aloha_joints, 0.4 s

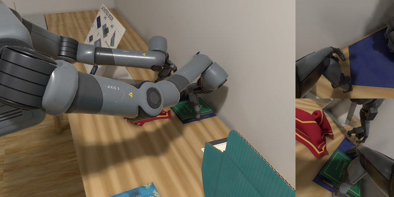R joints 57 9 -25 42 66 -70 -62, 679 -22 797, -1 3 -100, 18 98 2, 96, tips 17 -22 117, 30 115 119, 6 116 120, -19 116 116. L joints 47 21 -43 62 14 -76 52, 707 185 805, -15 18 -97, -96 -28 10, 33, tips 17 -13 110, 27 -81 111, 6 -44 75, -13 -41 67. Torso joints 640. Base. Camera 18 -730 1448, 46 70 -54, 84 -54 1
[0.816, 0.367, -0.753, 1.076, 0.248, -1.329, 0.903, 0.34, 0.017, -0.013, 0.110, 0.027, -0.081, 0.111, 0.006, -0.044, 0.075, -0.013, -0.041, 0.067, 0.986, 0.158, -0.440, 0.729, 1.152, -1.221, -1.077, 1.00, 0.017, -0.022, 0.117, 0.030, 0.115, 0.119, 0.006, 0.116, 0.120, -0.019, 0.116, 0.116, 0.640, 0.000, 0.000, 0.000]

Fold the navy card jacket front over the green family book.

[0.815, 0.367, -0.753, 1.078, 0.247, -1.330, 0.903, 0.34, 0.017, -0.012, 0.110, 0.027, -0.080, 0.112, 0.006, -0.044, 0.075, -0.013, -0.041, 0.067, 0.963, 0.188, -0.430, 0.829, 1.139, -1.268, -1.023, 1.00, 0.017, -0.022, 0.117, 0.030, 0.115, 0.119, 0.006, 0.116, 0.120, -0.019, 0.117, 0.116, 0.640, 0.000, 0.000, 0.000]
